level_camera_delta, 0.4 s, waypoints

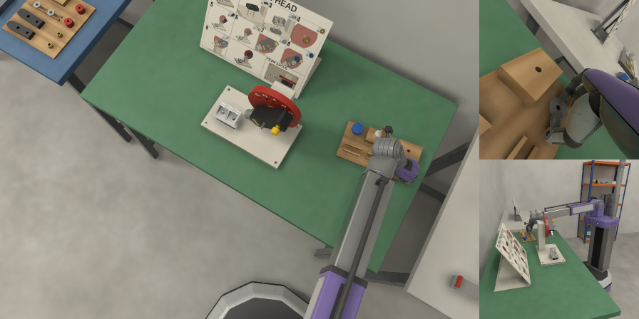R 520 1194 298, -1 100 0, 97 2 -23, 11, tips 17 25 105, 18 68 105, 6 33 78, -8 29 71, -17 31 63. Base. Camera 1201, -1 96 27, 100 1 0

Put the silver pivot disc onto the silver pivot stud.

R466459523514493483489t500507498i501493498m501500494r500500494l501500496
